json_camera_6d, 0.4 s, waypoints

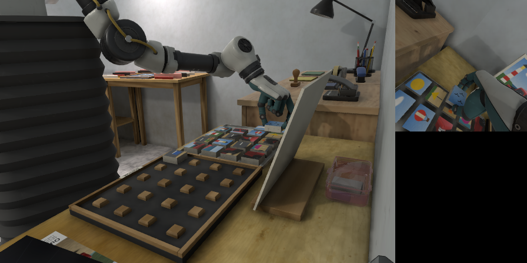R 220 -26 784, 5 96 29, 88 10 -47, 40, tips 15 19 124, 24 74 125, 6 74 125, -10 43 56, -22 42 51. Base. Camera 292, -5 -95 -29
{"arm": {"position": [0.220, -0.026, 0.784], "rotation": [0.479, -0.277, 0.833, 0.876, 0.099, -0.472], "gripper": 0.040, "thumb": [0.015, 0.019, 0.124], "index": [0.024, 0.074, 0.125], "middle": [0.006, 0.074, 0.125], "ring": [-0.010, 0.043, 0.056], "little": [-0.022, 0.042, 0.051]}, "base": [0.000, 0.000, 0.000]}

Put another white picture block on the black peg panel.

{"arm": {"position": [0.175, -0.009, 0.744], "rotation": [-0.171, -0.281, 0.944, 0.984, -0.101, 0.148], "gripper": 0.025, "thumb": [0.018, 0.051, 0.114], "index": [0.022, 0.058, 0.121], "middle": [0.006, 0.059, 0.120], "ring": [-0.010, 0.044, 0.056], "little": [-0.022, 0.042, 0.051]}, "base": [0.000, 0.000, 0.000]}
